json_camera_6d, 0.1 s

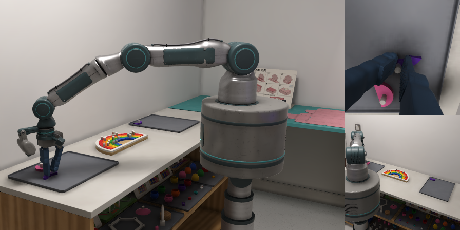R -470 214 1452, -1 97 23, -70 16 -69, 11. Base. Camera 1332, 2 -97 -23
{"arm": {"position": [-0.470, 0.214, 1.452], "rotation": [0.710, 0.172, -0.683, -0.704, 0.156, -0.693], "gripper": 0.011}, "base": [0.000, 0.000, 0.000]}

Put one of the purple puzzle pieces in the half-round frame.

{"arm": {"position": [-0.469, 0.215, 1.452], "rotation": [0.710, 0.171, -0.683, -0.704, 0.157, -0.692], "gripper": 0.009}, "base": [0.000, 0.000, 0.000]}
